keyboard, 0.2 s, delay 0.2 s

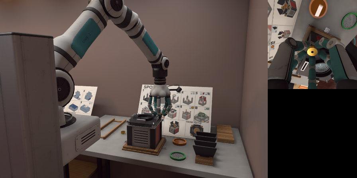R 129 302 1027, 0 100 0, -77 0 -64, 31, tips 0 -24 147, 23 -7 146, 14 19 146, -14 19 146, -22 -7 147. Base. Camera 1262, 0 17 99, 100 1 0

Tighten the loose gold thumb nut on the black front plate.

> e2 x23 index -3 2 0 middle -2 -3 0 ring 2 -3 0 little 3 1 0
